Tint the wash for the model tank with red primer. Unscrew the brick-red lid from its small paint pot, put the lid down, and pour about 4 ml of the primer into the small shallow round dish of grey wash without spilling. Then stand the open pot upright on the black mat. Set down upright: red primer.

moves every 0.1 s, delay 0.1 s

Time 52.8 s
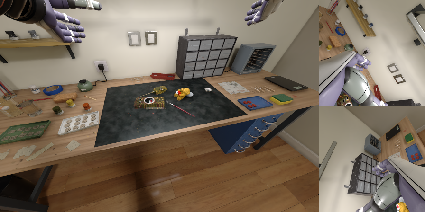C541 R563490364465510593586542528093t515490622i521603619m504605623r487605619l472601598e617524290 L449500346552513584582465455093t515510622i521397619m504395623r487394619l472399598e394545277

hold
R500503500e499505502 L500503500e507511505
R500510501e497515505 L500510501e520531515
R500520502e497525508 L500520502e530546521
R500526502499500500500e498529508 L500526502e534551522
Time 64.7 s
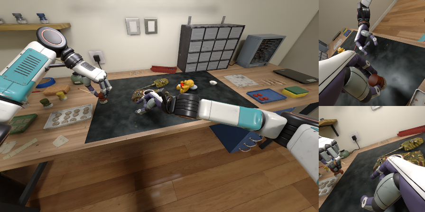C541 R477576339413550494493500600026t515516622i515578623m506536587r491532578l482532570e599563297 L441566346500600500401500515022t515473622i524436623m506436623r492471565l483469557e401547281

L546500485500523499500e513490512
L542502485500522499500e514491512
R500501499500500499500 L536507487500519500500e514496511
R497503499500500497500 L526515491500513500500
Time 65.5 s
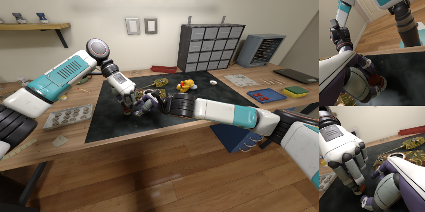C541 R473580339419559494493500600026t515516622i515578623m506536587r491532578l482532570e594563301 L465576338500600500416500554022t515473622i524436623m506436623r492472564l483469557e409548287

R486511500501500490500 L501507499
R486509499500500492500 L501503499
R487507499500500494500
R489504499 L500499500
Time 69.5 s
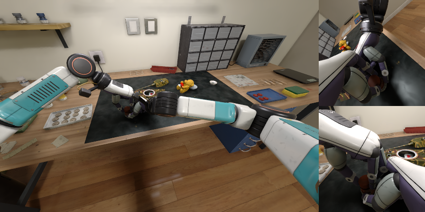C541 R466585339428569493492501600010t515522622i517562622m507532570r492528565l483531557e584563307 L465578338500600500404500471020t515474623i524439623m506438622r492471564l483469557e394554273

hold
R500499500500500500500
hold
hold
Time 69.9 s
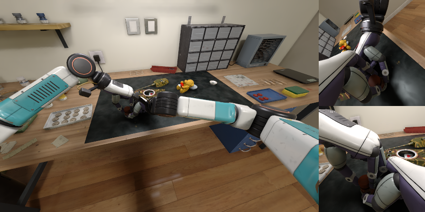C541 R466585339428569493492502600010t516522622i517562622m507532570r492528565l483531557e584563307 L465578338500600500404500471020t516474623i524439623m506439622r492471564l483469557e394554273

hold
R499500498t504519495i502483495r500500499 L500501499500499500500
R499500497501501501500t501503499i500497499r500500499l501500500 L500502499500498500500t506466485m499512494
R499500497t500499500i499500500r499500500l500500499 L500503500500497500500
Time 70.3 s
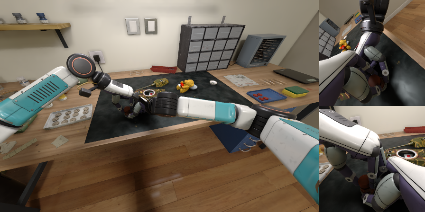C541 R466585339427568494493501600011t515522622i518564623m507532570r492528565l483531557e584563306 L465578338500600500405500470020t516474623i524439623m506439622r492471564l483469557e394554273

R499500498501500500500i499500500r499500500l500500501 L500504500500497500500
Rt500499500r500500499l500500501 L500505500500496500500
Rt500499500i501499500r501500500 L500506500500494500500t505466485m499511495
R502499499501500502500t500496500i501502500 L500506501500490500500
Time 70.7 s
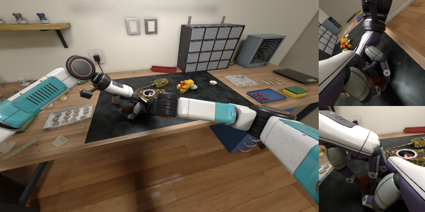C541 R466585339427568494492501600014t516520621i516566623m507532570r492528565l483531557e584564306 L465579338500600501406501465020t516474623i524439623m506439622r492471564l483469557e393554272

R507497499501501504500t500493500i500509500m500500503r500501504l500499504 L499506501499485500500
R513496499501501507500t500491500i499514499m500502511r499501506l500500505 L499506501499478500500
R518495501500500510500t500496500i499514499m500502508l500501509 L499506501499471500500
R520495502500500510500t499500500i499507499m500503509l500501505 L500505500499462500500
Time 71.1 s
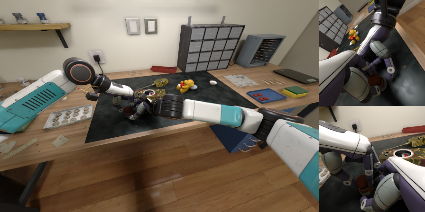C541 R471583339421560494492500600030t516512622i516580623m507533578r492529571l483531562e591565302 L465579339501600501421501438020t516474622i524438623m506439622r492471564l483469557e391554269

R518495502500501510500t499503500i499500500m499503508r500501503 L500505500499456500500
R513496502500501508500t500503501i499497501r500501503l500500505 L500505500499454500500
R509498501499500505500r500501503 L500505501499453500500t504467486
R504499501t500501500r500501503 L500505501500453501500
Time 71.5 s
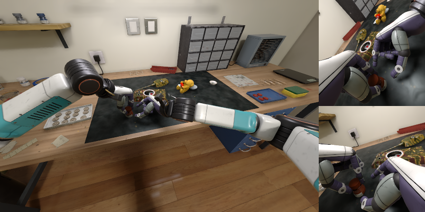C541 R476581340414551494493500600028t515515622i515580623m506536586r492530575l482531567e598565296 L465579339501600500476500403020t515474622i524438623m505439622r492471564l483469557e393556271

R501500501500500501500i500499500m500500501r500501503l500501502 L499505500500453501500
Rl500501502 L499505500499453500500e530505524
R500500500 L499505500499453500500e528492526
Rl500501502 L500506500499454501500e524472528
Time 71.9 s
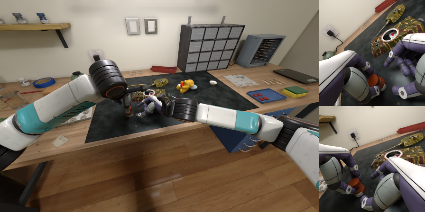C541 R477581340414550494493500600027t515516622i515579623m506536587r492531578l482532570e598565296 L465578339502600500544499410020t514473622i524438623m505438622r492471564l483469557e405556281

L500506500499455501500e519446529
L499506500499455501500e519432526
L497505500499454501500e525437521
L496505499499458501500t508467486m500512495e527455515
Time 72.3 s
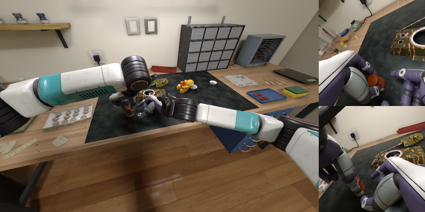C541 R477581340414550494493500600027t515516622i515579623m506536587r492532578l482532571e598565296 L465578339501600501590499457020t513473622i524438623m506438622r492471564l483469557e414530292

L497505499499465501500e523471510
L498505499499474500500e518483507
L499505500499481500500e512491504
L499503500499489500500e507493502
